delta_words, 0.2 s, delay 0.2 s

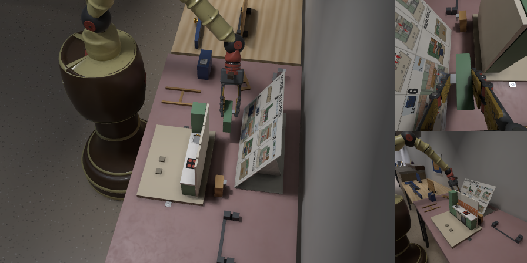R 101 1373 1155, -6 81 -58, -99 1 12, 44. Base. Camera 1511, -2 79 61, 100 2 0

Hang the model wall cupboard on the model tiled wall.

R left 12 up 87 near 55 cw 1 tipleft 1 close 10
